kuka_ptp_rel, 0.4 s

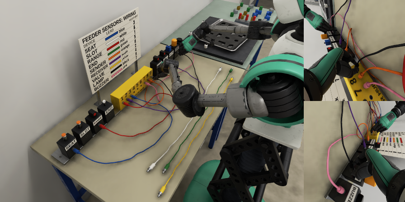R joints 51 49 -53 44 117 -56 -141, 602 -425 63, 66 -8 -75, -5 99 -14, 2, tips 16 34 124, 16 58 125, 7 45 62, -10 43 55, -22 42 50. L joints 57 3 -75 59 38 -39 -47, 596 -106 63, 68 17 -71, -1 97 23, 2, tips 15 -35 124, 16 -59 125, 6 -45 63, -10 -43 56, -22 -42 51. Torso joints 385. Base. Camera 55 764 840, 40 -61 -69, -84 -55 -1

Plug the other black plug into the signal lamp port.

R: PTP_REL {A1 2.41, A2 -3.25, A3 -0.08, A4 -5.73, A5 -0.68, A6 -1.56, A7 -1.87}
R: GRIP(0.2)
R: SET_thumb({thumb_x 2.2, thumb_y 14.9, thumb_z -8.2})
R: SET_index({index_x 2.7, index_y -14.7, index_z -8.4})
R: SET_middle({middle_x 0.0, middle_y 0.0, middle_z 1.0})
R: SET_ring({ring_x 0.1, ring_y -0.2, ring_z 1.1})
R: SET_little({little_x 0.6, little_y -1.0, little_z 1.2})
L: PTP_REL {A1 0.68, A2 -1.19, A3 0.22, A4 -3.44, A5 2.31, A6 1.33, A7 -2.68}
L: GRIP(0.0)
L: SET_thumb({thumb_x 2.4, thumb_y -19.6, thumb_z -9.5})
L: SET_index({index_x 3.8, index_y 18.8, index_z -10.3})
L: SET_ring({ring_x 0.2, ring_y 0.9, ring_z 0.0})
